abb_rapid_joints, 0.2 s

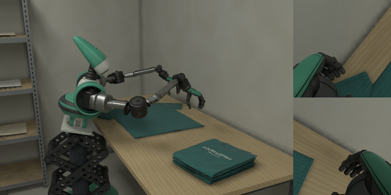R joints 96 37 -60 76 -123 78 -149, 708 -202 168, 3 1 -100, 100 4 4, 46, tips 15 16 124, 21 78 126, 4 78 125, -12 78 122, -28 80 109. L joints 100 48 -72 68 75 -63 11, 719 314 130, 4 -1 -100, -99 15 -4, 47, tips 15 -16 124, 21 -78 125, 4 -78 125, -12 -78 122, -27 -81 109. Torso joints 155. Base. Camera 92 -1896 707, 18 95 -26, 98 -19 -2
T_ROB_R: MoveAbsJ [96.1,36.5,-60.5,75.7,-123.2,78.4,-149.0], vmax, fine, tool0;
T_ROB_R: g_MoveTo 46.2;
T_ROB_R: Set_thumb [14.6,16.5,123.8];
T_ROB_R: Set_index [21.0,77.6,125.5];
T_ROB_R: Set_middle [4.1,77.6,125.1];
T_ROB_R: Set_ring [-12.4,78.5,121.7];
T_ROB_R: Set_little [-27.6,80.2,109.0];
T_ROB_L: MoveAbsJ [99.7,48.2,-72.3,68.0,74.8,-63.4,10.8], vmax, fine, tool0;
T_ROB_L: g_MoveTo 47.0;
T_ROB_L: Set_thumb [14.8,-16.0,124.5];
T_ROB_L: Set_index [20.9,-77.9,125.3];
T_ROB_L: Set_middle [4.2,-78.0,125.4];
T_ROB_L: Set_ring [-12.4,-78.0,121.7];
T_ROB_L: Set_little [-27.4,-80.6,109.2];
Set_torso [155.1];
Set_base [0.0,0.0,0.0];

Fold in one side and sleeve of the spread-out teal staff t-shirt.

T_ROB_R: MoveAbsJ [95.7,31.8,-61.8,70.6,-123.8,75.1,-151.1], vmax, fine, tool0;
T_ROB_R: g_MoveTo 46.5;
T_ROB_R: Set_thumb [14.6,16.2,123.9];
T_ROB_R: Set_index [20.9,77.8,125.5];
T_ROB_R: Set_middle [4.1,77.8,125.1];
T_ROB_R: Set_little [-27.6,80.1,109.0];
T_ROB_L: MoveAbsJ [99.0,45.6,-72.7,61.6,76.3,-60.8,5.5], vmax, fine, tool0;
T_ROB_L: g_MoveTo 47.2;
T_ROB_L: Set_thumb [15.3,-16.4,124.6];
T_ROB_L: Set_index [21.4,-78.0,125.6];
T_ROB_L: Set_middle [4.1,-77.6,124.9];
T_ROB_L: Set_ring [-12.4,-77.8,121.6];
T_ROB_L: Set_little [-27.3,-80.6,109.2];
Set_torso [154.3];
Set_base [-0.2,0.2,0.0];
